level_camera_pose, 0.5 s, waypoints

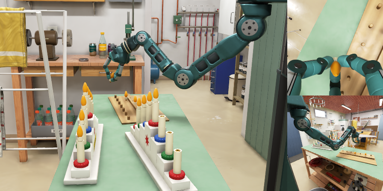R -149 318 1541, -36 92 17, 93 35 8, 9, tips 0 -12 151, 12 7 152, -12 7 152. Base. Camera 479, 0 25 97, 100 -1 0
R463579635464592517593535508009t500500500i500500500m500500500 B500500500

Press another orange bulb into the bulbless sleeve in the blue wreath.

R465564589460591512590536523013t500519489i473484479m527484479
